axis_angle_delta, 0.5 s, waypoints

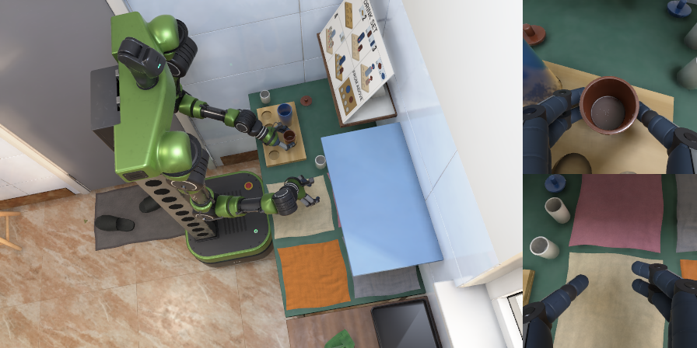R 459 -218 158, 52 8 -85, 15 -99 0, 50, tips 0 -34 145, 12 33 147, -12 33 147. L 419 87 61, 68 16 -71, 21 -98 -1, 48, tips 0 32 145, 12 -32 146, -12 -33 146. Base. Camera 382 -832 1825, -6 40 -91, 98 -16 -13

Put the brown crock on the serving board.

right position: 0.0 0.0 0.0; gripper: 5.0; thumb: 0.0 0.0 0.0; index: 0.0 0.1 0.0; middle: 0.0 0.1 0.0
left position: 0.1 0.0 -1.2; rotation: 0.99 0.13 -0.02 0.5; gripper: 3.3; thumb: 0.0 -1.9 -0.5; index: 0.0 1.6 -0.4; middle: 0.0 1.7 -0.4
base: 0.0 0.0 0.0
